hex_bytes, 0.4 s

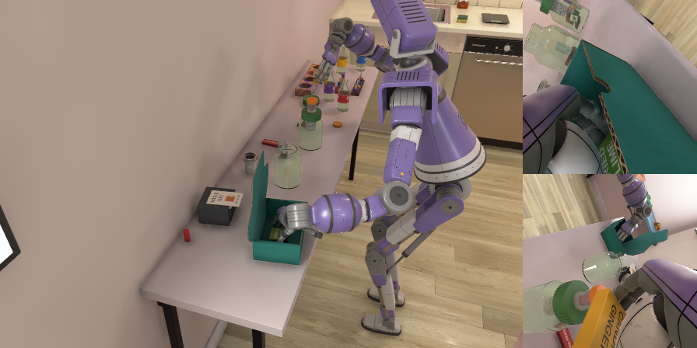R 236 740 1798, -50 87 4, -8 0 -100, 80, tips 15 1 124, 21 95 126, 4 96 125, -12 91 122. L 42 1003 1105, -42 90 12, -18 4 -98, 67, tips 15 -5 124, 21 -87 126, 4 -87 125, -12 -87 122. Base. Camera 1023, -1 57 82, 100 2 0

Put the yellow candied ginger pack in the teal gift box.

80080080080080080052B80080080080080080080080080080080080075F7EF6B28008008004CC800800800800800800800800800800800800800800800
